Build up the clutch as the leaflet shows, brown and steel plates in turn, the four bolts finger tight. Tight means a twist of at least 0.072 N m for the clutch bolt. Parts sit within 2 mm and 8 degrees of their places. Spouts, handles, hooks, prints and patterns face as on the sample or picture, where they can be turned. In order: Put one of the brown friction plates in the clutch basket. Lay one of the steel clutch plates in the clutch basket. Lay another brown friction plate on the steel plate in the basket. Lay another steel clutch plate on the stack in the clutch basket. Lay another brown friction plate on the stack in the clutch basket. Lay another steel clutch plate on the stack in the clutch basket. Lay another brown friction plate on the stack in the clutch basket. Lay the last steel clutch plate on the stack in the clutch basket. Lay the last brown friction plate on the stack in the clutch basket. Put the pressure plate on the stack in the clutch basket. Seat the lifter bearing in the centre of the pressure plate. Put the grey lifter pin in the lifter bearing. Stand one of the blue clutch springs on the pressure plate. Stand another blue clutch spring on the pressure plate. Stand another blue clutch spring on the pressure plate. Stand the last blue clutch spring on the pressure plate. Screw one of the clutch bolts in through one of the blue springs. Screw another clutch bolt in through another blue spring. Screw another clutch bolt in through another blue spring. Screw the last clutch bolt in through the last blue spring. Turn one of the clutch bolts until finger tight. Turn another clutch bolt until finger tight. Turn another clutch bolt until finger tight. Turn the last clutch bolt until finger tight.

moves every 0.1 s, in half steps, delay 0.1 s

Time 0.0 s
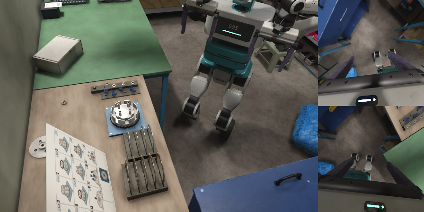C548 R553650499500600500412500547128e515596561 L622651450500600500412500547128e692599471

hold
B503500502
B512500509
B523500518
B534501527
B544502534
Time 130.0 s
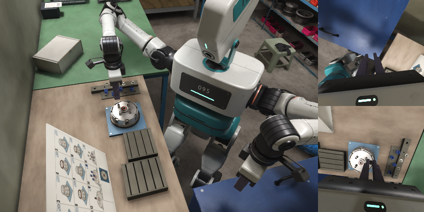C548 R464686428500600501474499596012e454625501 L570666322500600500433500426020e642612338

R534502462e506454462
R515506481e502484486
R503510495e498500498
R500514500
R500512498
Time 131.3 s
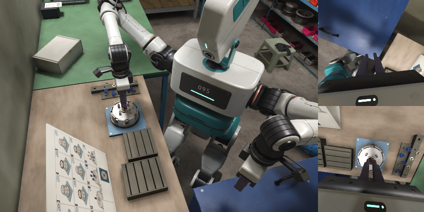C548 R471689420500600500474500596012e455615493 L570666322500600500433500426020e642612338

R500508500
R500512500
R502516500
R500516500
R500512500
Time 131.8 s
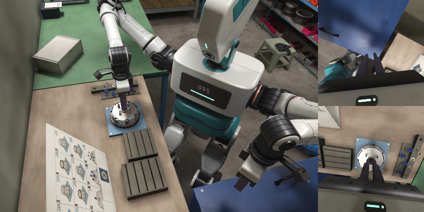C548 R472692420500600500474500596012e454615492 L570666322500600500433500426020e642612338

R500508500
hold
hold
R500500500500500500510
hold
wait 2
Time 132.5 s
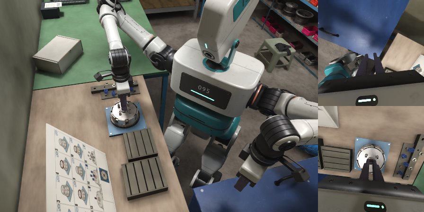C548 R471694420500600500474500597012e454615492 L570666322500600500433500426020e642612338

hold
R500492500
R498484500
R484478503
R467476508500500500506
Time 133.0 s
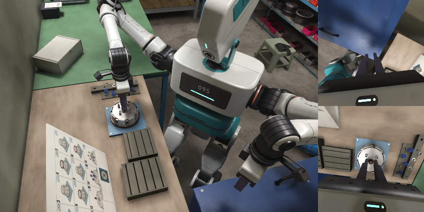C548 R471692420500600500474500596022e454615492 L570666322500600500433500426020e642612338

R439484512
R416494517
R418500516
R434502515
R459500509
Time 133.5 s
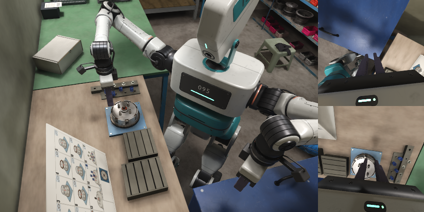C548 R455689423501600500474501596028e451626498 L570666322500600500433500426020e643612338

R480500503
R494500501500500502500
hold
hold
hold
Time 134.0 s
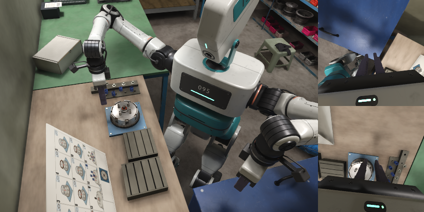C548 R449689424500600500474500596028e451629499 L570666322500600500433500426020e642612338

R500500500 B497500500
B487500500
B472500499
B459500499
B449500499
